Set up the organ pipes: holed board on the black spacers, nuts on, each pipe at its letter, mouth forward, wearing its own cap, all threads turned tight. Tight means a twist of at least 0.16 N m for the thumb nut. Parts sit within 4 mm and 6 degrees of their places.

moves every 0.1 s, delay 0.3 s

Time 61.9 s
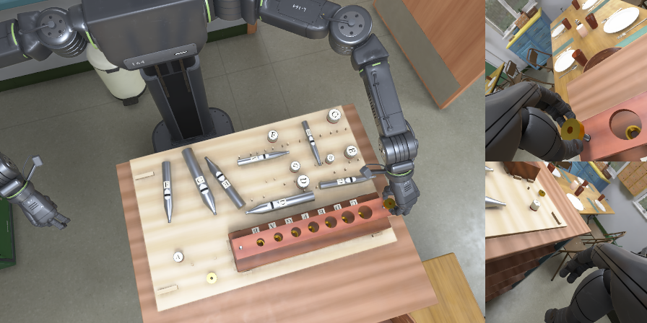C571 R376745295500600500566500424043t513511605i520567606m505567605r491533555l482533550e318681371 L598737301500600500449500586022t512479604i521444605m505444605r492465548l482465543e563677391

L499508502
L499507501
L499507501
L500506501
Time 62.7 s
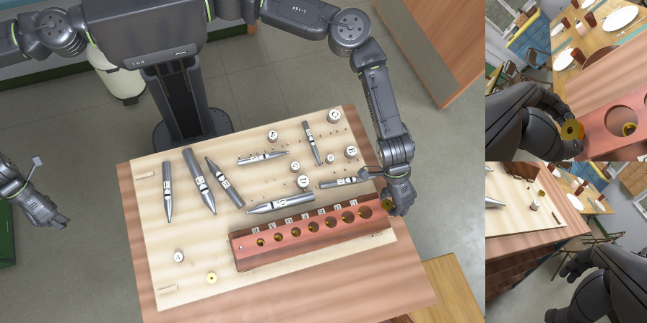C571 R376745295500600500566500424043t513511605i520567606m505567605r491533555l482533550e318681371 L598741301500600500449500586023t512479604i519444605m505444605r492465547l482465543e563679390

L499503502
L499506502
L499506502
hold
hold
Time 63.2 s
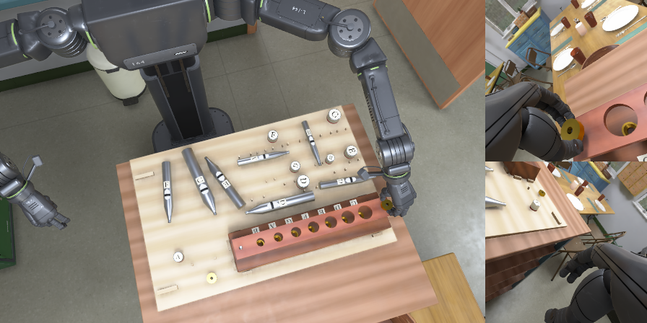C571 R376745295500600500565500424043t513511605i520567606m505567605r491533555l482533550e318681371 L598742301500600500449500586022t512479604i519444605m505444605r492465547l482465543e563679390

Lt502484495i499509498m500509497
Lt500495499i500503499m500503499
Lt500501500i500499500m500499500
Lt500502500m500499500
Lt500502500i499499500m500499500
Lt500502500i499498500m500499500
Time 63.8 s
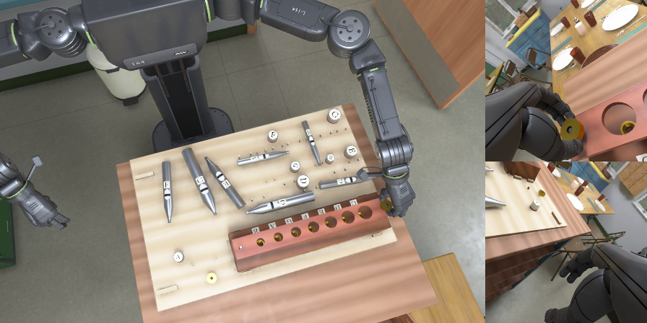C571 R376745295500600500566500424043t513511605i520567606m505567605r491533555l482533550e318681371 L598743301500600499449500586024t512479604i520443605m506443606r492465547l482465543e563680390

Lt500505500i500495500m500495500r500500501l500500501
Lt500505500i500493500m500494499r500502503l500501503
Li501496500r500501505
Li501499500m500498500r500501503l501501504
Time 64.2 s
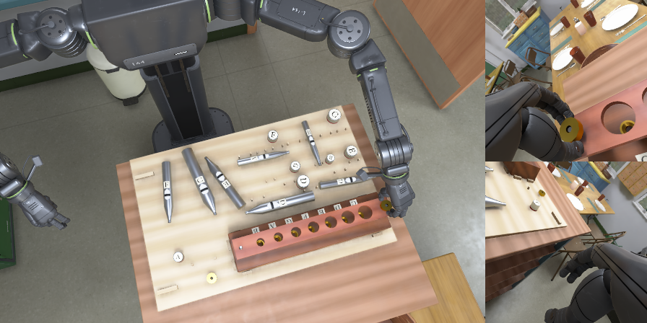C571 R376745295500600500566500424043t513511605i520567606m505567605r491533555l482533550e318681371 L598744301500600500449500586029t512481604i519440605m505440606r492465547l482465543e563680390

Lr500500502l501501503
Lm500501500r500500502l500501503
hold
Lr500500502
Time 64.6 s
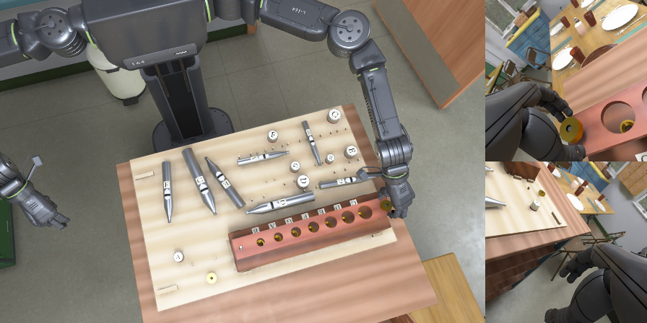C571 R376745295500600500566500424043t513511605i520567606m505567605r491533555l482533550e318681371 L598744301500600500449500586038t512486604i520435605m506435605r492466551l482467547e563680390

hold
Lr500500502l501500501
hold
L500495501
L500486501
L494478504500502500500
L485474509500506500500e506486516
L473477516500512500500e509484525
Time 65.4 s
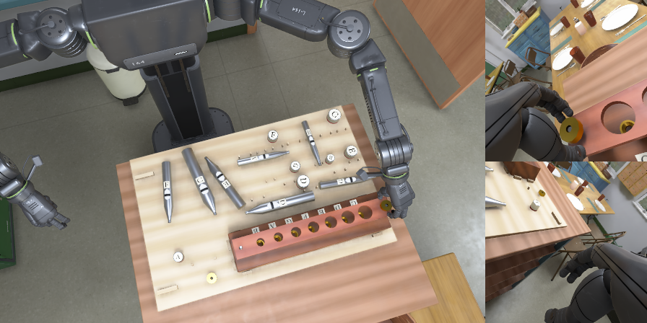C571 R376745295500600500566500424043t513511605i520567606m505567605r491533555l482533550e318681371 L598743301500600500449500586038t512486604i520436605m505436605r492466555l482468550e563680390

L459486523500517500500
L450496528500521500500
L445503531500522500500
L443506532500523501500
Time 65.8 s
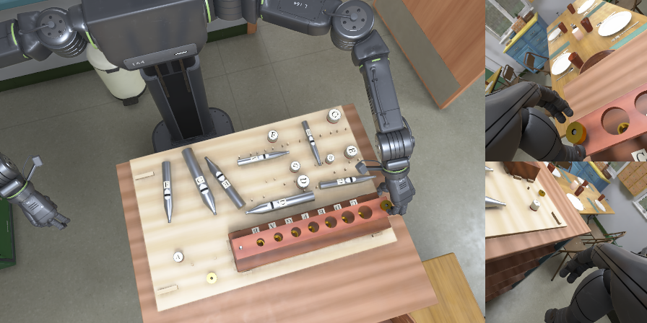C571 R376745295500600500566500424043t513511605i520567606m505567605r491533555l482533550e318681371 L594736303500600500454501589038t512486604i520436605m505436605r492466555l483468550e565676395

L442508532501523501500
L443510531501523501500
L443511531501523501500
L443512531500524501500
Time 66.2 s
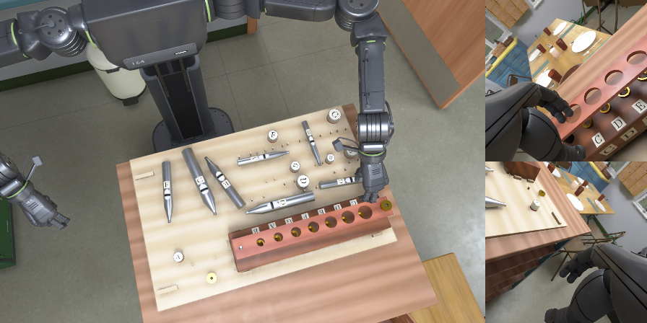C571 R376745295500600500566500424043t513511605i520567606m505567605r491533555l482533550e318681371 L577736312501600499477501597038t512486604i520436605m505436605r492466555l483468550e569675408

L443513532500524501500
L444513531500523501500
L445514531501522501500
L452512527501520501500e500502505
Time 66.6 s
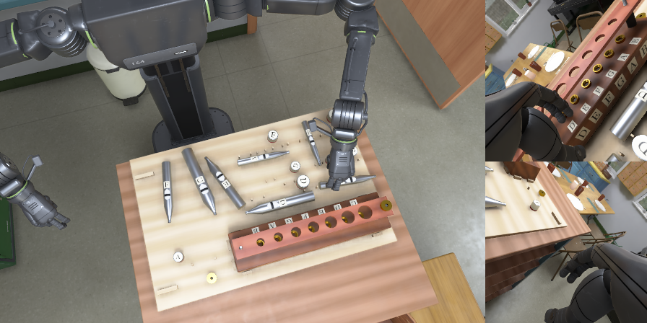C571 R376745295500600500566500424043t513511605i520567606m505567605r491533555l482533550e318681371 L558739322501600500503500600038t512486604i520436605m505436605r492466555l483468550e570677417

L462510522501516501500e499500503
L474507515500511501500
hold
hold
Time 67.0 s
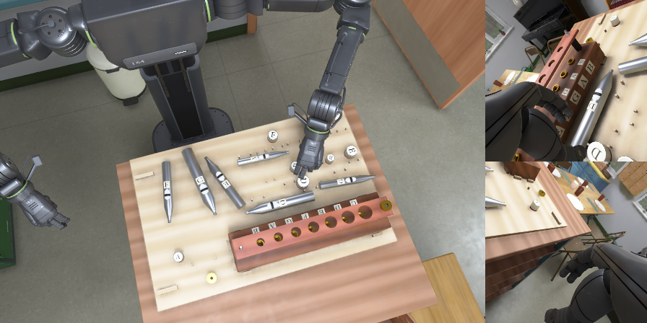C571 R376745295500600500566500424043t513511605i520567606m505567605r491533555l482533550e318681370 L540744331501600500529500596038t512486604i520436605m505436605r492466555l483468550e570679421

hold
hold
hold
B500506500
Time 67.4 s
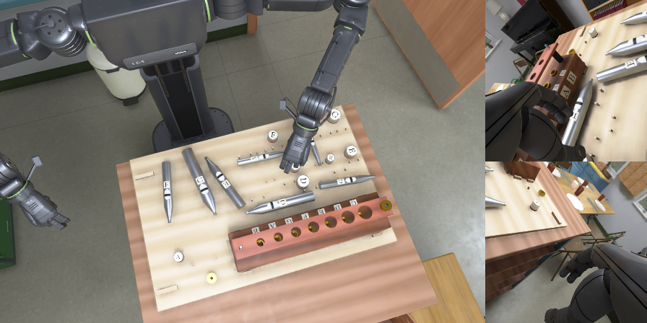C571 R376745295500600500566500424043t513511605i520567606m505567605r491533555l482533550e318681370 L533745335500600500537500593038t512486604i520436605m505436605r492466555l483468550e570679422

B500516500
L502500502500500500500 B500528500
B500538500
B500547500
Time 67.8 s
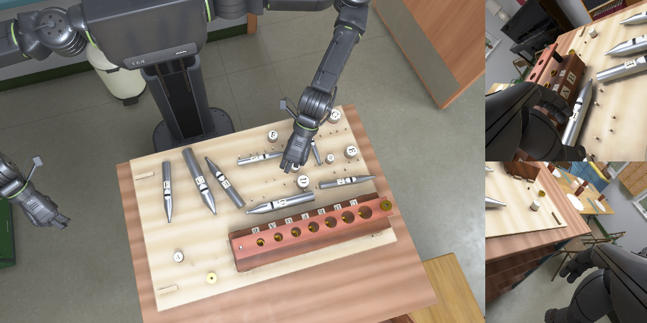C571 R376746295500600500566500424043t513511605i520567606m505567605r491533555l482533550e319681371 L534745335500600500538500593038t512486604i520436605m505436605r492466555l483468550e571679422

B500553500
B500558500
B500560500
B500560500
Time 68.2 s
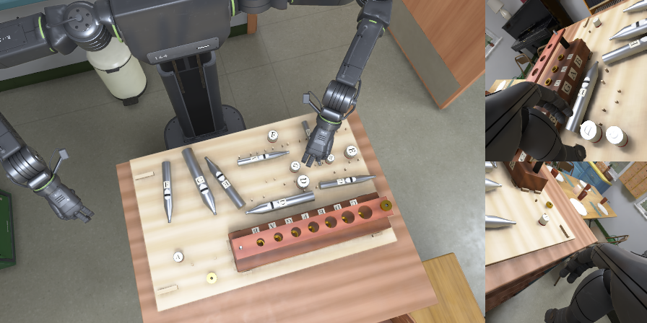C571 R395745301500600500566500424043t513511605i520567606m505567605r491533555l482533550e334681375 L552746340500600500538500593038t512486604i520436605m505436605r492466555l483468550e586680427

B500558500
B500554500
B500548500
B500539500
